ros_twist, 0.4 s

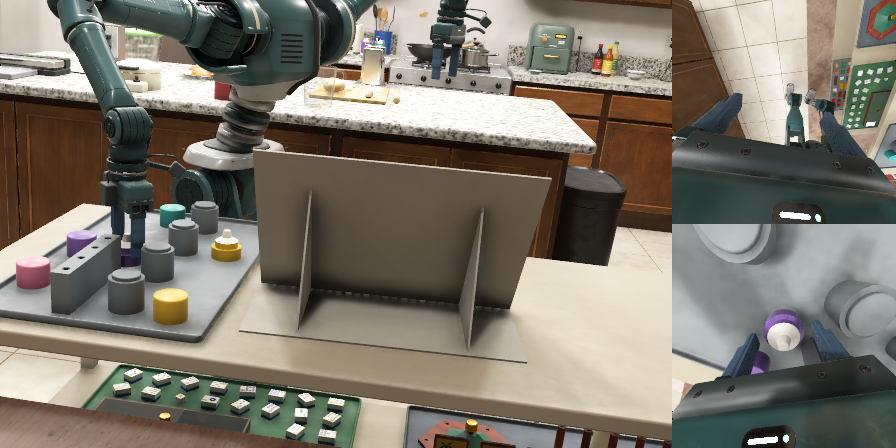R 152 -611 37, 0 0 -100, 90 -43 0, 73. L 372 282 310, 0 0 -100, 0 -100 0, 110. Base. Camera 1040 -1583 494, -43 85 -29, 88 47 8

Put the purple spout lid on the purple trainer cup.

right_twist: {linear: {x: 0.000, y: 0.001, z: -0.029}, angular: {x: 0.00, y: 0.00, z: 0.01}}
right_gripper: {position: 0.073}
left_twist: {linear: {x: 0.000, y: 0.000, z: 0.000}, angular: {x: 0.00, y: 0.00, z: 0.00}}
left_gripper: {position: 0.110}
cmd_vel: {linear: {x: 0.000, y: 0.000}, angular: {z: 0.000}}
